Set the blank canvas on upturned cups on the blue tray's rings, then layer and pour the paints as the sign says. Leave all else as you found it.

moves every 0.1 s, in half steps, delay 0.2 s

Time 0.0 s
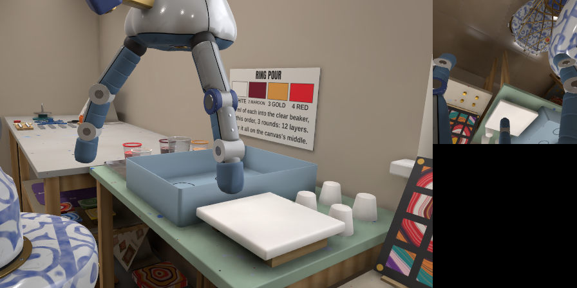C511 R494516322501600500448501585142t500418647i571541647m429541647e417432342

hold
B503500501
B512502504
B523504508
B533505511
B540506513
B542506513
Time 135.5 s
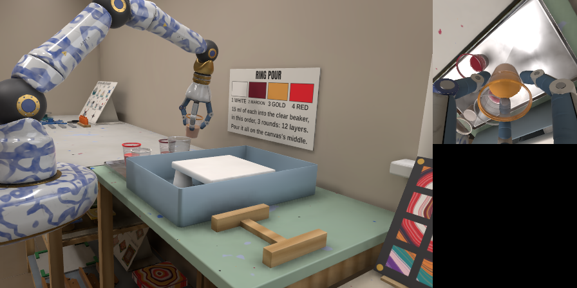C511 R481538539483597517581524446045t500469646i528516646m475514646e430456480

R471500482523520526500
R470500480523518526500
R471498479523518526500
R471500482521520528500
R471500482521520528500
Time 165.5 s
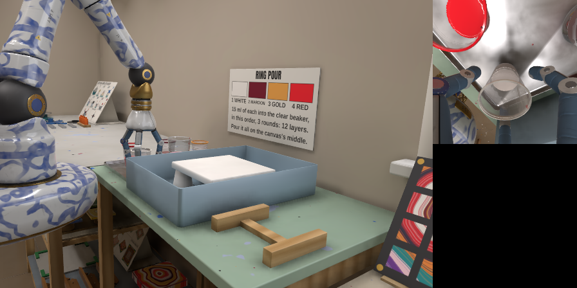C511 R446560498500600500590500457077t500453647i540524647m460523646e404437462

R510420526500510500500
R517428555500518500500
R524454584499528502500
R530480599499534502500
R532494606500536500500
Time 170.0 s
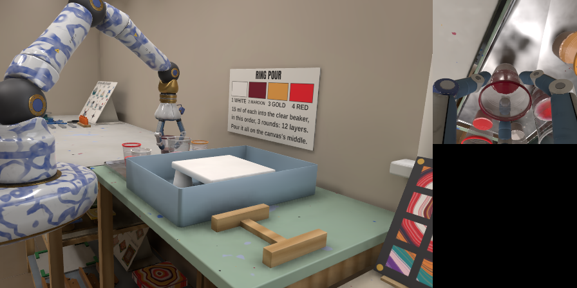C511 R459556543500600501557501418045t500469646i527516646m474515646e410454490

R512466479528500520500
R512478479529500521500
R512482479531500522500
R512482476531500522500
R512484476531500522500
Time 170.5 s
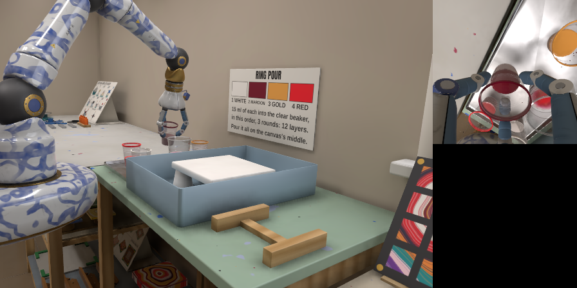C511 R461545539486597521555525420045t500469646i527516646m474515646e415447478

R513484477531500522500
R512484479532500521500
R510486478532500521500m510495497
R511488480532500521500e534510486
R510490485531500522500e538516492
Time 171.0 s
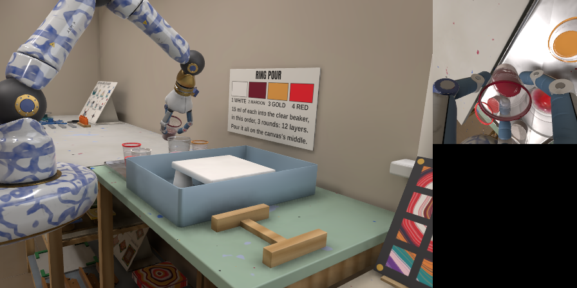C511 R463541534469583546547556431045t500469646i527516646m474515646e424446468

R507494488529500521500
R506498489529500521500
R505500494532500521500
R504502495532500521500
R504500495529500518500
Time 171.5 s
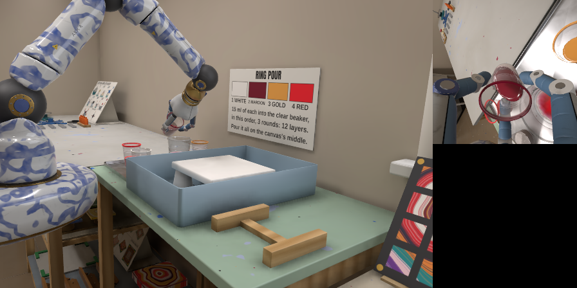C511 R465538530455560566534580450045t500469646i527516646m474516646e434449465

R505500494525500517500
R504500495518500512500
R503502497511500509500
hold
R500500500502500501500
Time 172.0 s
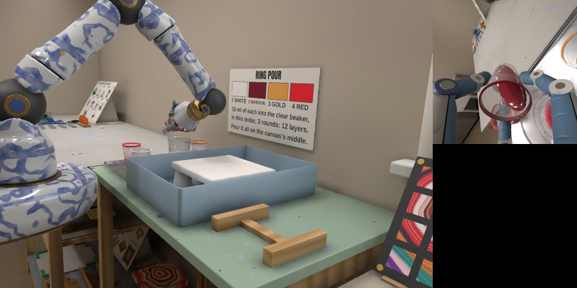C511 R466538530448536577520593471045t500470646i527516646m474516646e445457463

hold
hold
hold
hold
hold
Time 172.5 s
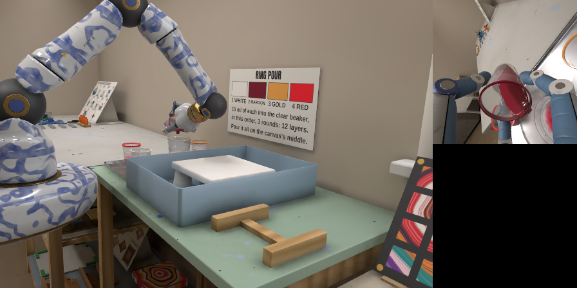C511 R466538529447533578519594473045t500470646i527516646m474516646e446458463

hold
R501500498509500505500
R503500497514500509500
R503500497511500509500
hold
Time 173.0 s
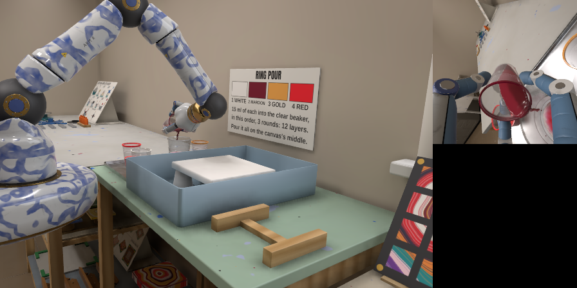C511 R465538529447531579518595475045t500470646i527516646m474516646e447459463

hold
hold
hold
hold
hold
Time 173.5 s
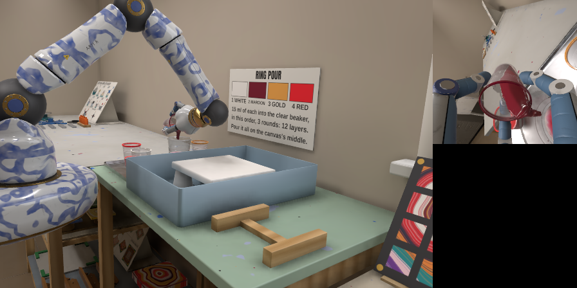C511 R466538529446525580514597479045t500470646i527516646m474516646e449461462

hold
hold
hold
hold
R500500500498500499500
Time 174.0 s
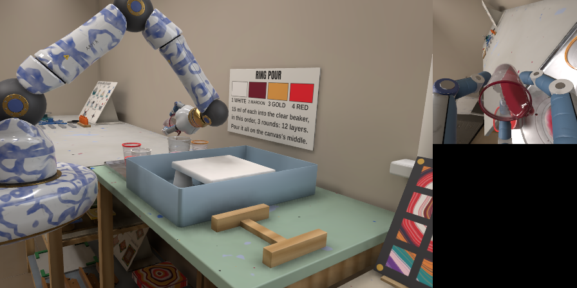C511 R466538529446525580514597479045t500470646i527516646m474516646e449461462

R499498502489500491500
R496498505479500485500
R493498505474500481500
R495498506474500481500
R495498506471500482500
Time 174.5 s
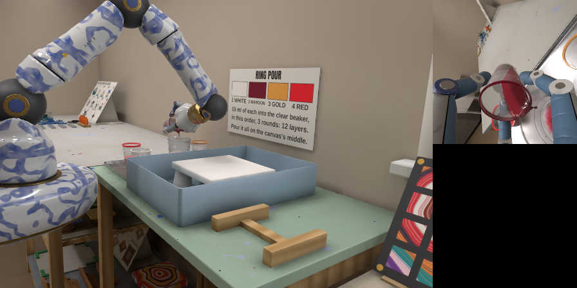C511 R465538530447534578519594472045t500470646i527516646m474516646e446458463

R494500508468500479500
R493502512466500478500
R492506517468500476500
R491510518468500476500
R489510520466500478500
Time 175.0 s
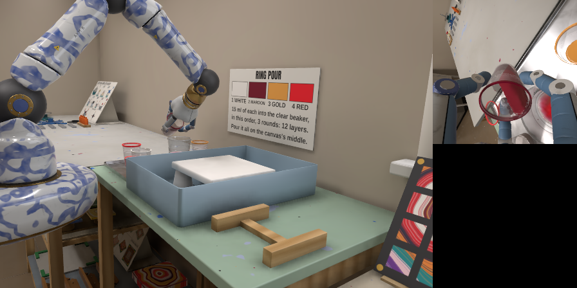C511 R464539531456562565535579449045t500470646i527516646m474516646e434449465

R489512520466500478500
R488512521468500479500
R489512520468500479500
R489512520468500476500
R489514520468500476500
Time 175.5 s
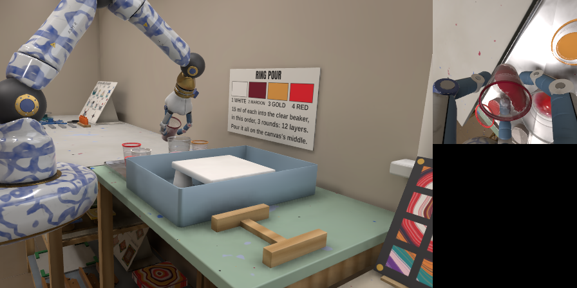C511 R462542536470585543548552430045t500470646i527516646m474516646e423446471

R488514521466500478500
R488514521466500478500
R489516520468500476500
R490528515472500480500
R491540514479500485500
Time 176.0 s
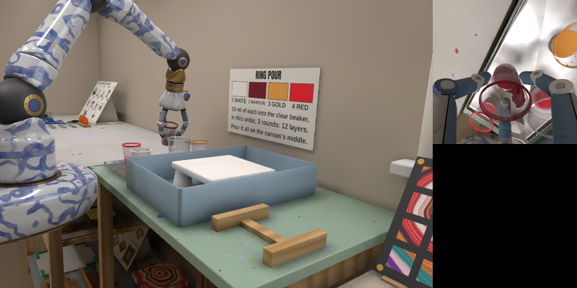C511 R460546540489598516555520419045t500470646i527516646m474516646e414448480

R497550507488500493500
R500552503495500496500
R501542498
R498528499t500506498i492495497m508495497
R498514499t500502499i497498499m503498499
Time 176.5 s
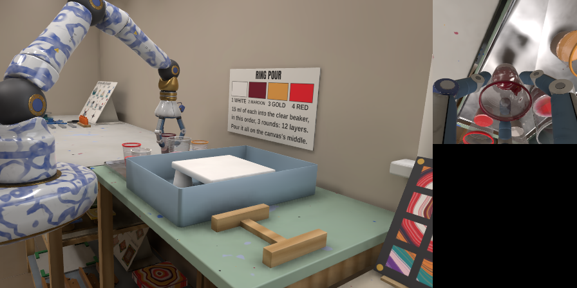C511 R459557543500600500557500418045t500470646i527516646m474516646e411455491

R500506500t500499500i501500500m499500500
Rt500499500i501501500m499501500
Rt500499500i501501500m498501500
Rt500498500i502501500m498501500
Rt500494500i505503500m495503500
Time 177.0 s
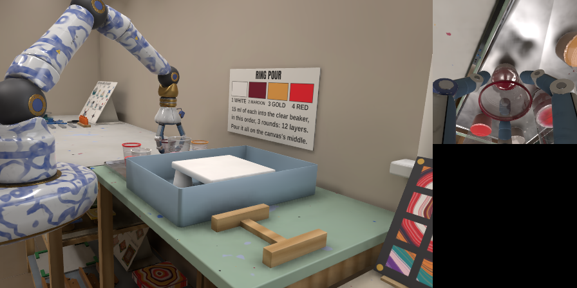C511 R459561543500600500557500418049t500468646i528517646m473516646e411456492

Rt500489500i510505500m490506500
Rt500488500i510505500m489506500
hold
hold
hold
